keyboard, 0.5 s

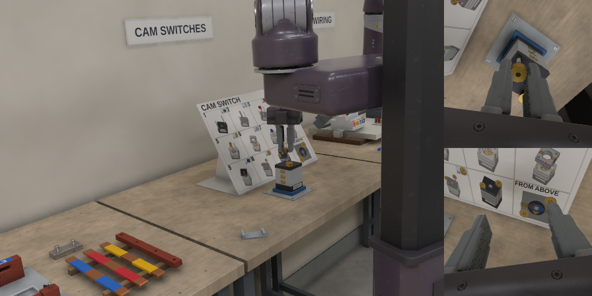R 301 306 1441, -71 67 23, 30 -1 96, 66. L 163 339 1258, 0 100 0, 93 0 -36, 18. Base. Camera 466, -2 25 97, 100 8 0

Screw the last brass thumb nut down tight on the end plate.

L> d1 f14 s1 l1 x18
